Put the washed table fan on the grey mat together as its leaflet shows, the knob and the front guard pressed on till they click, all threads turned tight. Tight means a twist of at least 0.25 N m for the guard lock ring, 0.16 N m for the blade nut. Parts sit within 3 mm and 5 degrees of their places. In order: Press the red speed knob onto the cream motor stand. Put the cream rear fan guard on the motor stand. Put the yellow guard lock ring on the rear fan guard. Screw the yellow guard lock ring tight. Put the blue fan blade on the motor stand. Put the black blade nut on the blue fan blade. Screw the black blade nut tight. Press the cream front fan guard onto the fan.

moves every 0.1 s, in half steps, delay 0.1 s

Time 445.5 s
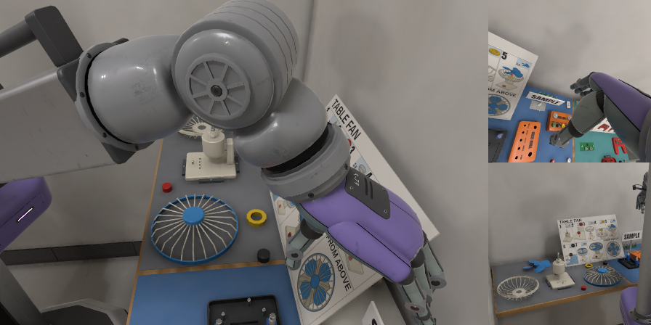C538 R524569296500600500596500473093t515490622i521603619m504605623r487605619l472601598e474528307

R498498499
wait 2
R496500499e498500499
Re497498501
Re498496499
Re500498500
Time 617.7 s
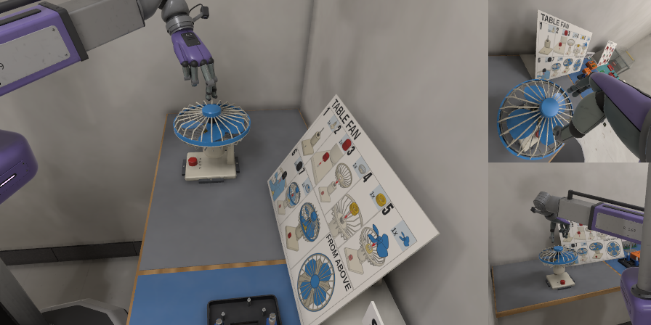C538 R469582437500600500557500418078t515500622i524594622m507593623r491531576l482532567e433535439

R472474496r500500501l500501502
R486486497499500502500r500500501
hold
Rl500500501
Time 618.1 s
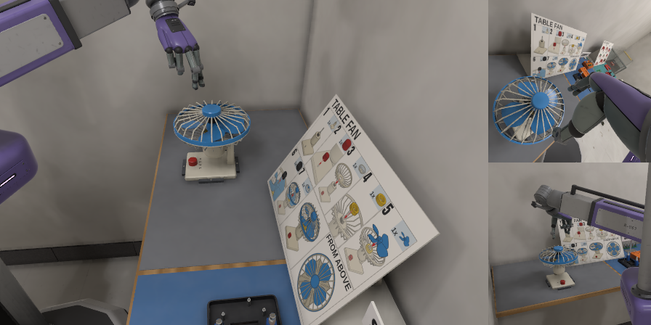C538 R464577437500600500557500418080t515500622i524595622m507595623r491531578l482533569e430532439

hold
hold
Rl500500501
hold
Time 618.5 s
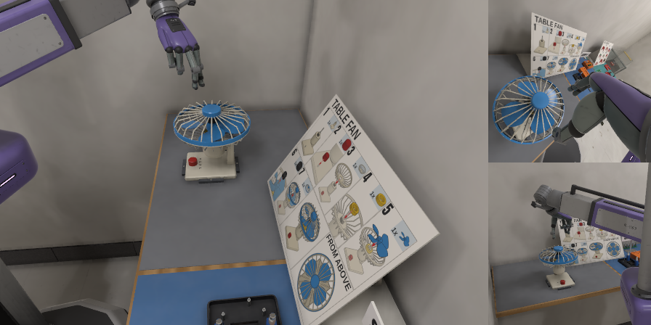C538 R464577437499600500557500418080t515500622i524595622m507595623r491531578l482533570e430532439

hold
hold
hold
hold
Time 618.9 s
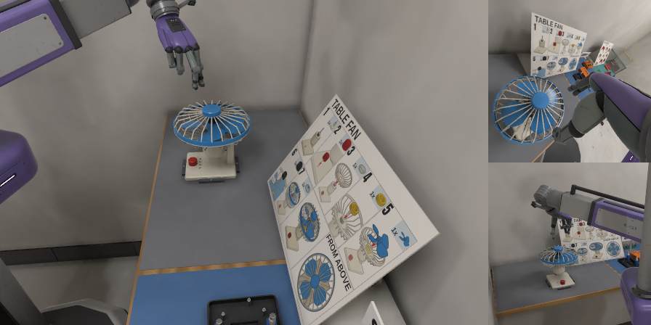C538 R464577437499600500557500418080t515500622i524595622m507595623r491531578l481532570e430532439

done
